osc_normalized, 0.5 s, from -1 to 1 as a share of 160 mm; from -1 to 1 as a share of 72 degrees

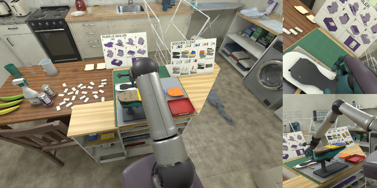R 756 -31 60, 1 0 -100, 99 -14 1, 30, tips 16 16 107, 16 78 108, 6 44 74, -10 40 66, -22 39 59. Base. Camera 18 130 796, 62 -20 -76, -31 -95 0

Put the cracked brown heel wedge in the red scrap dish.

[0.002, -0.002, 0.001, 0.000, 0.000, 0.000, 0.19, 0.009, -0.053, 0.073, 0.010, 0.077, 0.083, -0.009, 0.040, 0.148, 0.000, 0.000, 0.000, 0.000, 0.000, 0.000, 0.000, 0.000, 0.000]
